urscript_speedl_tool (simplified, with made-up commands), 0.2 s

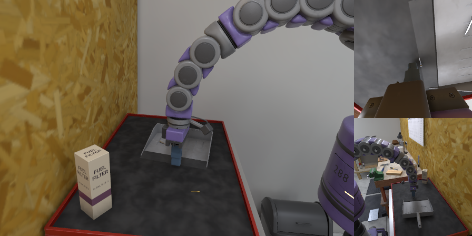R 23 401 623, 1 100 -1, 25 0 97, 0. Camera 427, 2 38 92, 100 -6 0

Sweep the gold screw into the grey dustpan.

speedl(in_tool([0.010, -0.041, -0.030, 0.00, 0.00, 0.00]), a=5)
rq_move(255)
